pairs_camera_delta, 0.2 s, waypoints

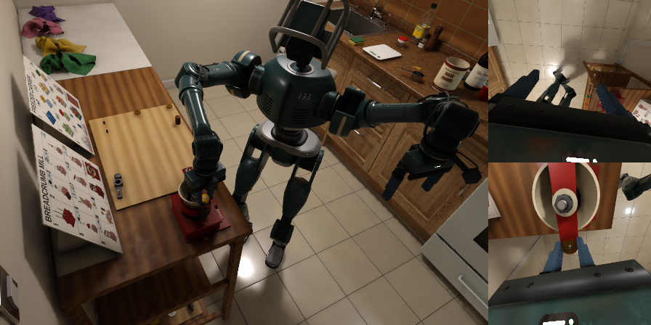R -120 108 984, -11 71 70, 81 -35 47, 27. L 394 67 780, -10 70 70, -94 16 -29, 110. Base. Camera 989, 10 -70 -71

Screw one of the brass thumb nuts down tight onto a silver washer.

R: position x=+0 y=-1 z=-1 rotation rx=-0.8 ry=+1.9 rz=+1.9 grip=-27 | L: position x=+0 y=+0 z=+0 | base forward=+0 left=+0 turn_left=+0.0
